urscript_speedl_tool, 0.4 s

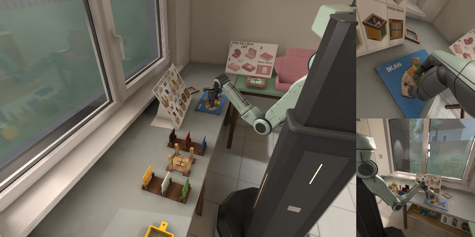R 221 732 1177, 0 100 0, -6 0 100, 12, tips 20 34 149, 21 78 150, 8 52 89, -13 48 79. Base. Camera 779, -1 59 81, 100 2 0

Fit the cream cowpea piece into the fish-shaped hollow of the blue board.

speedl(in_tool([-0.086, -0.010, -0.186, -0.01, 0.01, 0.00]), a=5)
rq_move(230)
set_thumb([0.000, 0.000, 0.000])
set_index([0.000, 0.000, 0.000])
set_middle([0.000, 0.000, 0.000])
set_ring([0.000, 0.000, 0.000])
set_base([0.000, 0.000, 0.000])
